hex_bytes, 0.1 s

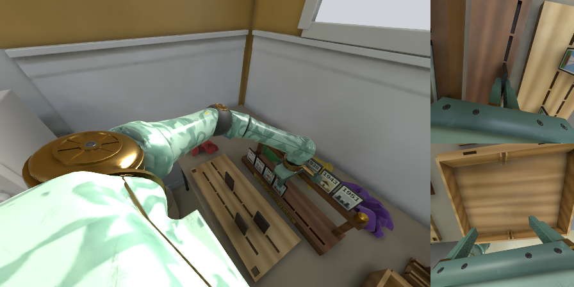R 450 425 -185, 1 100 0, 61 0 -79, 110. L 278 547 345, 0 100 0, -89 0 -45, 7. Base. Camera 1406, 0 68 73, 100 0 0

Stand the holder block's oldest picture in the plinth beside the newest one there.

80080080080080080000D800800800800800800FFF800800800
